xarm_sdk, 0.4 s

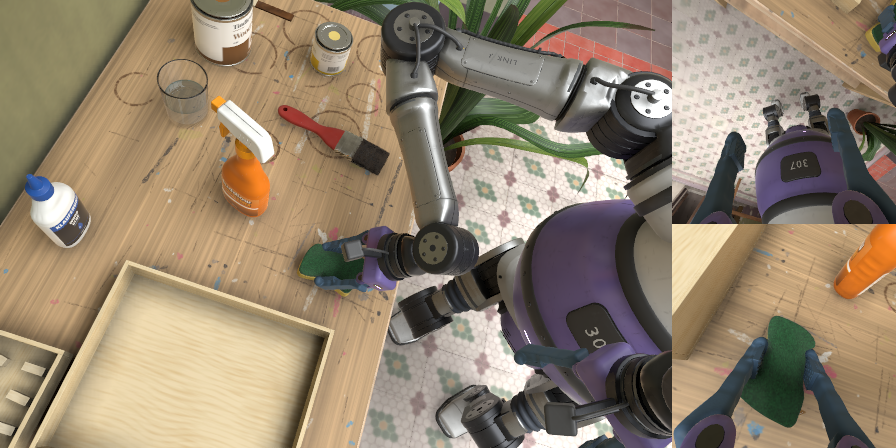R 469 -302 24, 50 -39 -78, -62 -79 0, 41. L 377 -9 243, 0 0 -100, 0 -100 0, 100. Camera 695 -155 751, -34 -26 -91, -86 47 19
right.set_servo_cartesian([468.5, -302.4, 24.2, -179.9, -39.1, -38.1])
right.set_gripper_position(350)
left.set_servo_cartesian([376.8, -9.1, 242.9, 180.0, 0.0, 0.0])
left.set_gripper_position(850)

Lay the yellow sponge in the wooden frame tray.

right.set_servo_cartesian([434.1, -324.8, 22.7, -179.8, -38.8, -37.8])
right.set_gripper_position(333)
left.set_servo_cartesian([376.6, -9.3, 242.9, 180.0, 0.0, 0.0])
